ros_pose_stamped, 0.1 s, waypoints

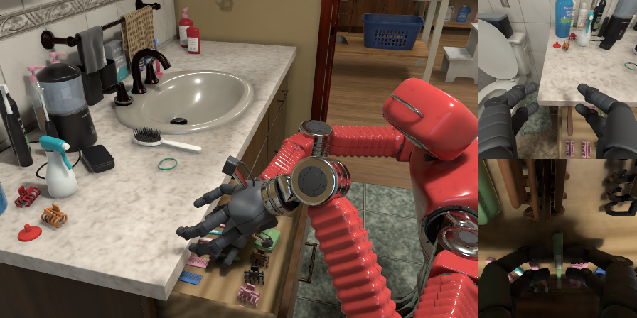R 671 182 629, 44 -2 -90, 5 100 0, 24, tips 19 -20 131, 18 20 131, -18 19 131, -18 -19 131. L 629 420 937, 85 0 -53, 0 -100 0, 62, tips 18 39 147, 18 -39 147, -18 -39 147, -18 39 147. Camera 413 917 1392, 23 -82 -52, -96 -27 -1
right_pose: {position: {x: 0.6706, y: 0.1815, z: 0.6288}, orientation: {x: 0.025, y: 0.974, z: -0.004, w: 0.225}}
right_gripper: {position: 0.0243}
right_thumb: {thumb_x: 0.0186, thumb_y: -0.0203, thumb_z: 0.1306}
right_index: {index_x: 0.0184, index_y: 0.0200, index_z: 0.1305}
right_middle: {middle_x: -0.0184, middle_y: 0.0195, middle_z: 0.1307}
right_ring: {ring_x: -0.0184, ring_y: -0.0195, ring_z: 0.1306}
left_pose: {position: {x: 0.6286, y: 0.4198, z: 0.9371}, orientation: {x: -0.876, y: 0.001, z: -0.483, w: 0.000}}
left_gripper: {position: 0.0620}
left_thumb: {thumb_x: 0.0184, thumb_y: 0.0390, thumb_z: 0.1467}
left_index: {index_x: 0.0184, index_y: -0.0390, index_z: 0.1466}
left_middle: {middle_x: -0.0184, middle_y: -0.0390, middle_z: 0.1466}
left_ring: {ring_x: -0.0184, ring_y: 0.0389, ring_z: 0.1466}

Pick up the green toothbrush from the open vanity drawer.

right_gripper: {position: 0.0246}
right_thumb: {thumb_x: 0.0186, thumb_y: -0.0200, thumb_z: 0.1311}
right_index: {index_x: 0.0184, index_y: 0.0200, index_z: 0.1297}
right_middle: {middle_x: -0.0184, middle_y: 0.0192, middle_z: 0.1308}
right_ring: {ring_x: -0.0184, ring_y: -0.0198, ring_z: 0.1307}
left_pose: {position: {x: 0.6288, y: 0.4202, z: 0.9364}, orientation: {x: -0.875, y: 0.001, z: -0.484, w: 0.000}}
left_thumb: {thumb_x: 0.0184, thumb_y: 0.0394, thumb_z: 0.1470}
left_index: {index_x: 0.0184, index_y: -0.0393, index_z: 0.1467}
left_middle: {middle_x: -0.0184, middle_y: -0.0393, middle_z: 0.1467}
left_ring: {ring_x: -0.0184, ring_y: 0.0393, ring_z: 0.1467}
